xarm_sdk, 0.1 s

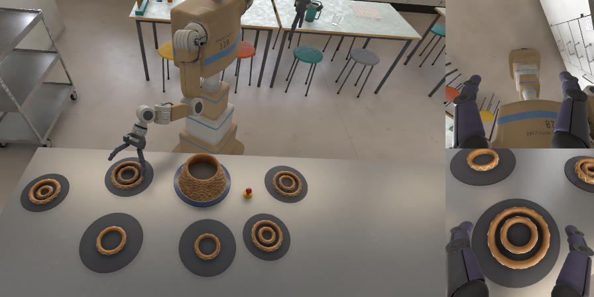R 46 -784 64, 4 -74 -67, -100 -5 0, 126, tips 0 -84 140, 0 83 141. L 399 70 412, 1 0 -100, 0 -100 0, 126, tips 0 75 146, 0 -74 147. Base. Camera 651 -1181 994, -26 58 -77, 87 49 8
right.set_servo_cartesian([46.4, -784.3, 64.5, -179.6, -47.8, -87.3])
right.set_gripper_position(850)
right.move_thumb(0.0, -83.8, 140.2)
right.move_index(0.0, 83.1, 141.4)
left.set_servo_cartesian([398.7, 70.5, 412.4, 179.8, -0.6, 0.0])
left.set_gripper_position(850)
left.move_thumb(0.0, 74.6, 146.0)
left.move_index(0.0, -74.1, 146.5)
base.move(0.0, 0.0, 0.0)

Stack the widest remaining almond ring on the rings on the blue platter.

right.set_servo_cartesian([46.4, -784.4, 62.0, -180.1, -48.0, -87.2])
right.move_index(0.0, 83.7, 141.6)
left.set_servo_cartesian([398.5, 70.5, 412.5, 179.9, -0.7, 0.0])
